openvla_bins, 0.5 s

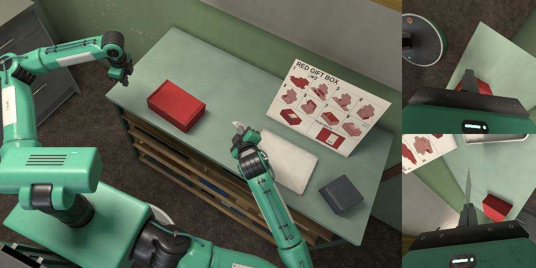R 145 -16 1005, -6 -54 84, -51 74 44, 0. L -308 -208 1109, -6 46 88, 24 -85 46, 0. Base. Camera 1060, 5 -46 -88

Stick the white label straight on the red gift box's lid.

51 79 151 129 124 117 1 128 128 128 128 128 128 0 128 128 128
